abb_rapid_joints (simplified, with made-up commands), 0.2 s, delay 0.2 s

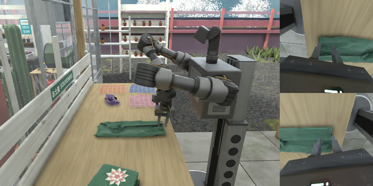R joints 117 7 -124 144 -44 -14 112, 323 -89 882, 6 17 -98, -97 -23 -10, 31. L joints 106 9 -107 143 -65 -11 128, 325 70 883, 7 -16 -98, 100 -4 8, 33. Torso joints 670. Base. Camera 480 1123 1486, -2 -93 -36, -100 2 0
T_ROB_R: MoveAbsJ [117.5,6.9,-124.1,144.0,-44.1,-14.2,111.9], v10, fine, tool0;
T_ROB_R: g_MoveTo 30.9;
T_ROB_L: MoveAbsJ [105.8,8.7,-106.8,142.9,-64.9,-11.0,128.2], v10, fine, tool0;
T_ROB_L: g_MoveTo 32.9;
Set_torso [669.8];
Set_base [0.0,0.0,0.0];

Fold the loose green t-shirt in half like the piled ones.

T_ROB_R: MoveAbsJ [130.5,-8.8,-147.1,143.9,-13.1,-19.0,118.5], v500, fine, tool0;
T_ROB_L: MoveAbsJ [106.9,4.6,-108.8,143.5,-62.9,-14.0,135.6], v100, fine, tool0;
Set_torso [669.0];
